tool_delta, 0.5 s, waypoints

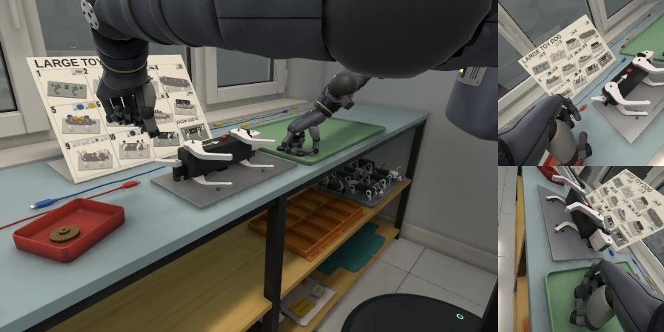R 153 301 844, 0 100 0, -100 0 -4, 13, tips 17 27 107, 17 67 108, 6 43 74, -10 40 66, -21 39 60. L -170 152 517, 14 99 9, 54 0 -84, 12, tips 18 -28 107, 18 -66 108, 7 -43 74, -10 -40 66, -21 -39 60. Base. Camera 1024, 1 37 93, 100 -2 0

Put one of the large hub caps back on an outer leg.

R500500491500500500487t501508497i502490496m500500495r500500495l501501495 L500500500500500500501t500500500i500500500m500500500r500500500l500500499
